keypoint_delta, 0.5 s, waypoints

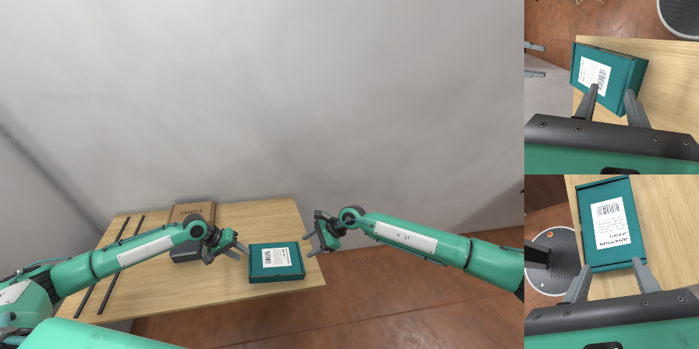R 174 647 361, -58 81 -3, -5 0 100, 60. L -75 650 330, 67 74 -6, -74 67 -7, 40. Base. Head 10 39. Camera 796, 0 63 77, 100 0 0

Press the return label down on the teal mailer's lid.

R525468503497498503498499494 L473468487486512497515485500 B500500500 E502505
